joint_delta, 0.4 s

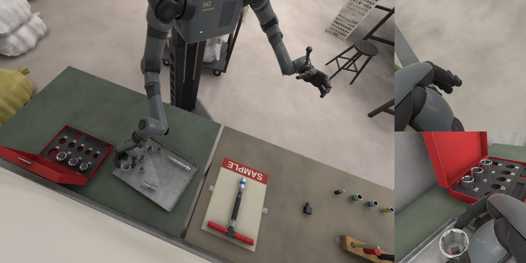R joints -7 15 13 89 -30 -72 133, 429 -594 38, 53 -29 -80, -57 -82 -8, 29, tips 17 14 123, 26 77 125, 6 44 75, -13 40 66. L joints -6 50 -15 108 8 25 125, 559 233 342, 27 -95 17, -93 -31 -20, 96, tips 17 13 122, 29 -106 124, 6 -107 125, -18 -107 121. Torso joints 734. Base. Camera 767 -516 854, -37 32 -87, 49 87 11

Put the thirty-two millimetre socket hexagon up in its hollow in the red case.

R500500500498499502501481t500507500i500491499m500500499r500500500 B500500500
